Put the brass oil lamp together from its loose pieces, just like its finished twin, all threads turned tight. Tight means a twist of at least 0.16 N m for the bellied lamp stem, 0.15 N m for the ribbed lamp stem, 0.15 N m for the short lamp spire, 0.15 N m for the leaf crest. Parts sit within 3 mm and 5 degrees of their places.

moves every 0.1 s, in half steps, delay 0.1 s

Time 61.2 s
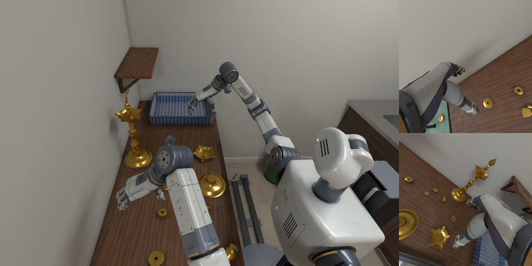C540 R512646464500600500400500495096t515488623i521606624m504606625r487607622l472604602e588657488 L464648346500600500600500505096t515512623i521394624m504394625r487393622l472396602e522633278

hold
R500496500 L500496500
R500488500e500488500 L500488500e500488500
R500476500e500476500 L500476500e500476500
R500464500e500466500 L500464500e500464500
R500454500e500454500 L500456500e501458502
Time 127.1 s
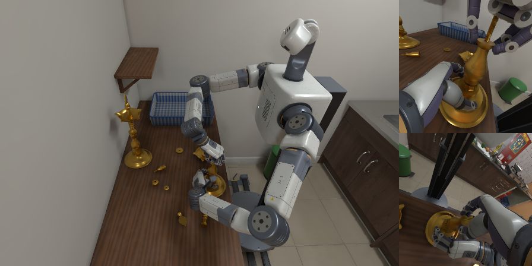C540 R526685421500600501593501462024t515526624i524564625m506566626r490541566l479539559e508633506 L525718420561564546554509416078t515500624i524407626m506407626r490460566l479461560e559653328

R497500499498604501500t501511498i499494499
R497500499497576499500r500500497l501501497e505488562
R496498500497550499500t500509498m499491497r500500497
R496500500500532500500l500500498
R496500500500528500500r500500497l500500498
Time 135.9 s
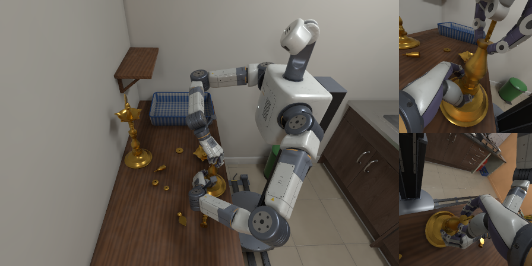C540 R526686421500600501563500422023t516528624i524564625m507566625r491540558l479541552e508629518 L525718420561564547554509417038t515478624i524422625m508428626r490457556l478458551e559653327

R496500500498586501500
R496500500500580500500r499501499l500501499e505488529
R496502500501580502500 Lt504471491m498519492
R496500500501572502500
R496500500500554500500r500502499
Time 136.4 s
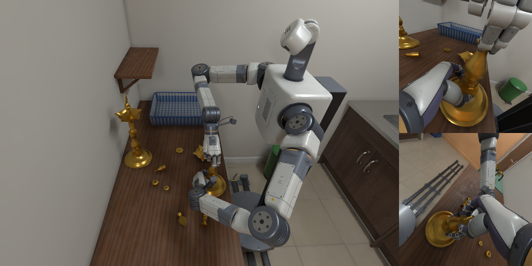C540 R526686421500600500496500400023t516528624i524564625m507566626r490541556l478542551e509628525 L525718420561564547554509416038t514478624i524422625m507428626r490457556l478458551e559653327

R494500501500540500500
R494500501501534502500
R494500501501532502500
R494500501501532502500
R495500503501532502500
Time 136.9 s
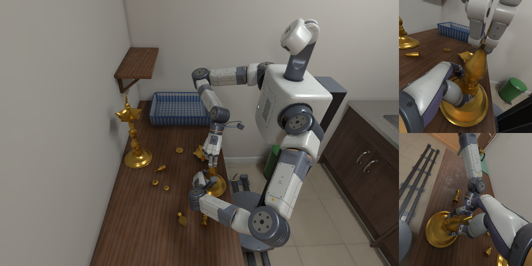C540 R526686420501600499465500406023t516528624i524564625m507566626r490543556l478542551e510634524 L525718420561564547554509416038t514478624i524422625m507428626r490457556l478458551e559653327

R495500503503546501500
R495502503503574501500
R495502503503598501500e503542421 Lt505471491
R495500504503610501500
R495500504504596503500
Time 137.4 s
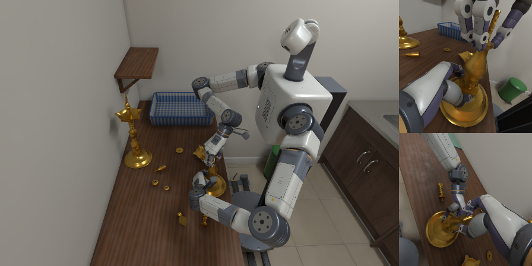C540 R526686420501600499414500449023t517527624i524564625m507566625r490543556l478542551e511644509 L525718420561564547554509416038t515478624i524422625m507428625r490457556l478458551e559653327

R497500504504566503500
R496500506503540501500e503502459
R496500506502530499500t497511498i499494499m499495498e496484469
R496500506503528501500e494480469
R498500505503528501500e497484470
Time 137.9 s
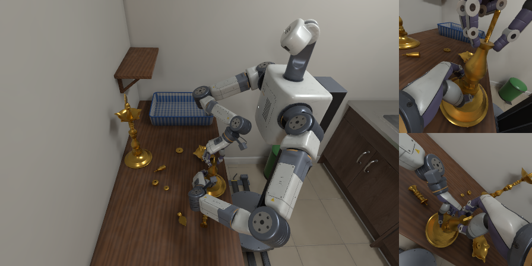C540 R526686420500600499401500489023t516527624i524563626m506565625r490543556l478542551e513646497 L525718420561564547554509416038t515478624i524422625m507428625r490457556l478458551e559653327

R498500505503528501500e499488474
R498502505502530499500e494472472
R498502505502548499500e484422448
R499502507504576498500e486388423
R499500507504572500500e495410434
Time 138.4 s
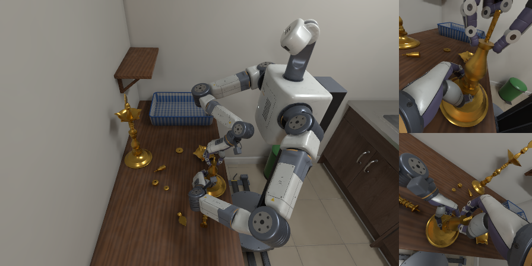C540 R526686420500600498402500521023t515527624i524563626m506565625r490543556l478542551e511638489 L525718420561564547554509416038t515479624i524422625m507428625r490457556l478458551e559653327

R499500507504540500500
hold
hold
hold
R500500500500500500500
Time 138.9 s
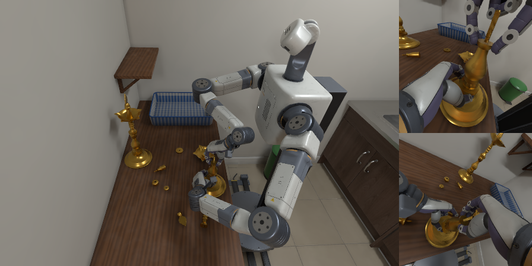C540 R525686420500600499411500546023t515526625i524563626m506565625r490543556l478542551e511627481 L525718420561564547554509417038t515479624i524422625m507428625r490457556l478458551e559653327

R500500500
hold
hold
R498500501500500500500
R499500503
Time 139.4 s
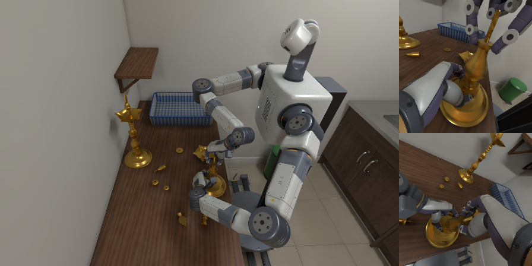C540 R525686419499600498411500547023t514526624i524562626m506565625r490543556l478542551e511627481 L525718419561564547554510417038t515479624i524422625m507428625r490457556l478458551e559653327

hold
hold
Rt500512496i499496498
R500500504502496499500t500506498i500498499m500498499
R500500509504494498500t500500501i500500501m500499500
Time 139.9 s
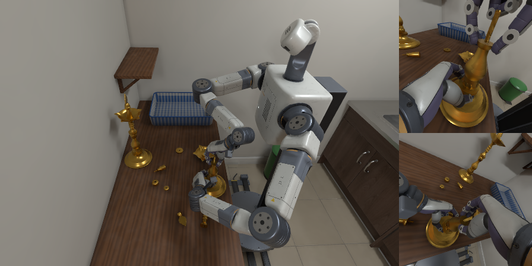C540 R525686419499600498411500546023t514526624i524563625m506565625r490543556l478542551e511627481 L525718419561564547554509417038t515479624i524423625m507429625r490457556l478458551e559653327

R501500511504480498500t500498500i500502500m500502500e497500512
R500502509504462498500t499496500i500504500m500505500e495512527
R501502506502436499500t499496499i500509499m500507500r500499502l500499501e493528550
R499500503500412500500i500509499m500505500r500497503l501497503e491532575
R499500503500396500500t500499500i500505500r500498506l501498505
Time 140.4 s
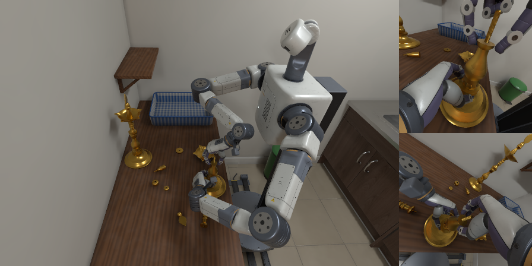C540 R526686420500600500401500514034t514521624i524569625m506571625r490542557l478541551e509630487 L525718419561564547554509417038t515479624i524423625m507429625r490457556l478458551e559653327

R498500501500390500500t501501500r500499504e485480604
R500500500498390501500r500500503l500500502
R501500502498390501500r500500502l500500503e496458604
R499500503497388499500t500501500r500500502
R499500503499390498500r500500502l500500503e503430567
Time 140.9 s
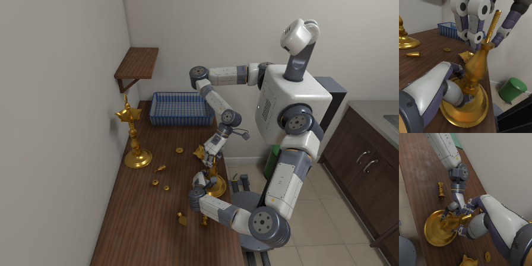C540 R526686421500600501442500419036t515521624i524572625m506572625r490540563l478539557e507622516 L525718419561564547554509417038t515479624i524423625m507429625r490457556l478458551e559653327

R498498501499402498500r500500502
R499498498497422499500r500500502
R499498498499436498500r500500502l501500501
R497500499499442498500
R495498498499444498500
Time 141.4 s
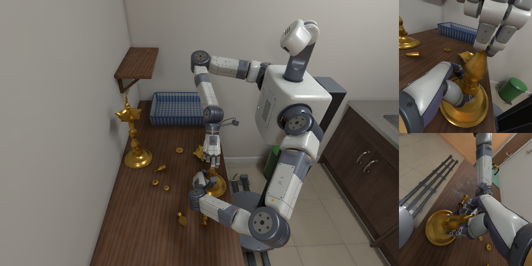C540 R526686421500600501509501400036t515522624i524572625m506572625r490540566l479539560e507605519 L525718420561564547554509417038t516479624i524423625m507429625r490457556l478458551e559653327

R497500499500446500500e497530499
R499500498500446500500e495576513
R499502503499444498500e500596509
R499500503499428498500e503600488
R500500500500406500500
